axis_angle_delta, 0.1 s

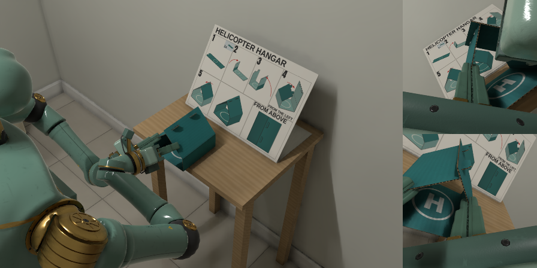R 554 -10 87, 98 -14 -15, 1 -70 72, 0. L 555 73 70, 88 -33 35, 3 -70 -71, 0. Base. Camera -66 -723 1008, 53 51 -68, 69 -72 -1

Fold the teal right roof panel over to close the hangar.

right position: 1.1 0.0 0.1; rotation: 0.50 0.86 -0.11 0.5; gripper: 0.0
left position: 1.2 0.0 0.2; rotation: 0.12 0.76 0.64 0.4; gripper: 0.0
base: 0.0 0.0 0.0
